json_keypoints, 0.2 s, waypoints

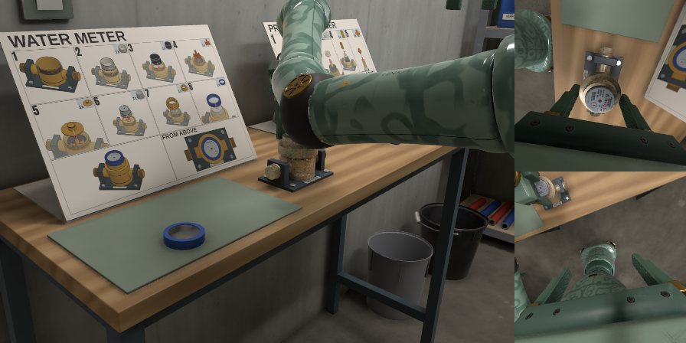R 399 -105 317, 0 0 -100, 0 -100 0, 110. L 611 51 77, 0 -1 -100, 100 4 0, 73. Base. Camera 37 673 319, 69 -63 -35, -67 -74 2
{"right": {"points": [398.8, -105.2, 437.4, 398.6, -40.1, 317.5, 398.5, -170.1, 317.4]}, "left": {"points": [611.1, 51.8, 197.0, 657.4, 53.1, 77.0, 565.0, 49.3, 77.0]}, "base": [0.0, 0.0, 0.000]}

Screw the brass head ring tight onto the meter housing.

{"right": {"points": [398.5, -104.6, 437.5, 398.4, -39.6, 317.5, 398.3, -169.6, 317.5]}, "left": {"points": [608.8, 50.9, 197.8, 656.0, 53.1, 78.2, 563.7, 49.2, 77.4]}, "base": [0.1, 0.1, 0.000]}
